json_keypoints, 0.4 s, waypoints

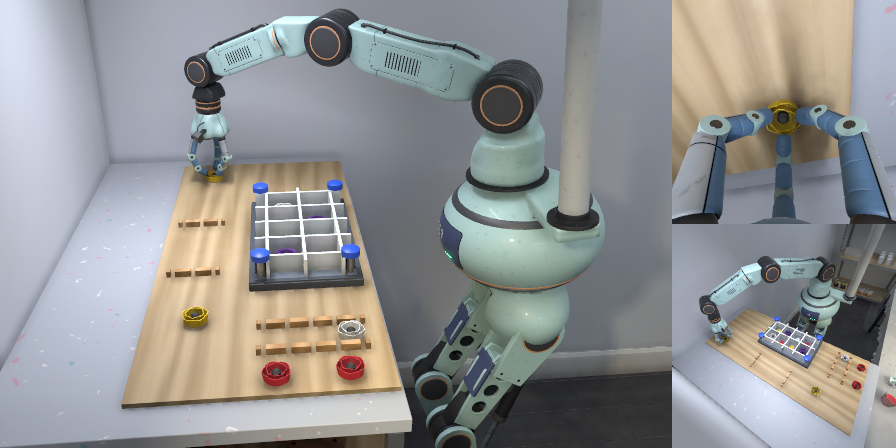R 589 -353 39, 1 0 -100, 72 -69 1, 28, tips 0 -22 146, 19 11 146, -19 11 146. Base. Camera 453 1255 685, -9 -89 -45, -99 11 0
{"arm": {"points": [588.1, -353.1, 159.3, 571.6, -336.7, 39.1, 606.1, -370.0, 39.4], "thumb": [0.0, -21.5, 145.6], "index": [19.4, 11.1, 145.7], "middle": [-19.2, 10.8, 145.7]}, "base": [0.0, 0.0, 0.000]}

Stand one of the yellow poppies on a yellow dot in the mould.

{"arm": {"points": [588.2, -352.1, 163.4, 577.0, -340.8, 43.3, 600.7, -363.7, 43.5], "thumb": [0.0, -20.6, 145.3], "index": [15.9, 9.1, 144.4], "middle": [-15.7, 8.9, 144.5]}, "base": [0.0, 0.2, 0.000]}
